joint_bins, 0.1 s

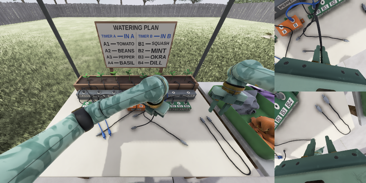R joints 89 69 -84 95 139 -120 93, 432 -403 181, -23 11 -97, -43 -90 0, 34. L joints 66 -2 -64 100 99 -136 92, 423 -91 180, 20 -18 -96, -67 -75 0, 4. Torso joints 313. Base. Head 0 43. Camera 159 0 574, 73 0 -68, 0 -100 0

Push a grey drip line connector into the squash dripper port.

128 128 128 128 128 128 128 78 121 123 129 116 111 138 113 0 128 128 128 128 128 128
